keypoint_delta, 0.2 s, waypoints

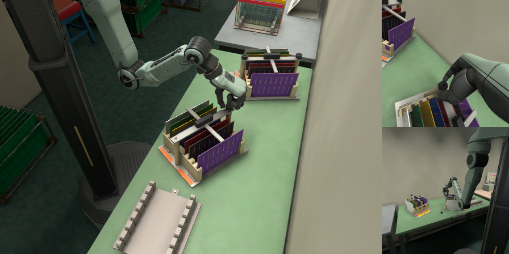R 143 722 778, 0 100 0, 98 0 -18, 19, tips 19 29 148, 22 79 149, 9 54 85, -13 50 75. Base. Camera 901, 0 73 68, 100 1 0

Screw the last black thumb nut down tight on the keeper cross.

R500500500505500499496500501t500501501i498504501m499499504r500498505
